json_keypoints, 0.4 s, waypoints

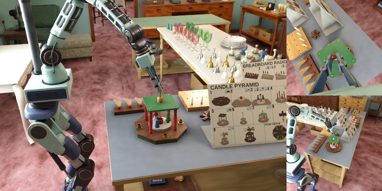R 552 -266 246, 38 -14 -91, -34 -94 0, 16. Base. Camera 290 -1414 794, 14 88 -45, 99 -17 -2
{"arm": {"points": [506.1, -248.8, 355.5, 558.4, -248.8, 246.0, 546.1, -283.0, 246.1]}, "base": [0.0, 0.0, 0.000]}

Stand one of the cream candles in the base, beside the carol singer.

{"arm": {"points": [506.9, -249.0, 354.4, 561.8, -240.9, 244.5, 543.2, -292.4, 245.1]}, "base": [0.0, 0.1, 0.000]}
